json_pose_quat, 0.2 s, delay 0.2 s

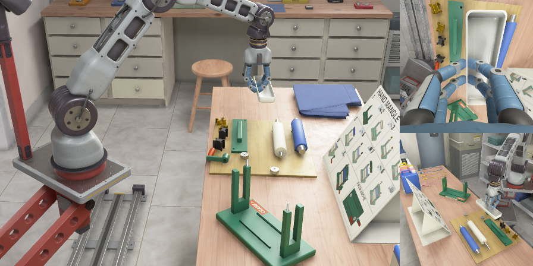R 862 -276 235, 0 0 -100, 65 -76 0, 0, tips 18 -5 146, 18 7 146, -18 7 146, -18 -6 145. Base. Camera -551 -1165 947, 68 55 -47, 63 -78 -1
{"arm": {"position": [0.862, -0.276, 0.235], "rotation": [0.001, -0.938, -0.347, -0.002], "gripper": 0.000, "thumb": [0.018, -0.005, 0.146], "index": [0.018, 0.007, 0.146], "middle": [-0.018, 0.007, 0.146], "ring": [-0.018, -0.006, 0.145]}, "base": [0.000, 0.000, 0.000]}

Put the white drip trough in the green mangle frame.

{"arm": {"position": [0.779, -0.332, 0.249], "rotation": [0.002, -0.920, -0.393, -0.001], "thumb": [0.018, 0.015, 0.134], "index": [0.018, -0.023, 0.127], "middle": [-0.018, -0.022, 0.128], "ring": [-0.018, 0.022, 0.128]}}
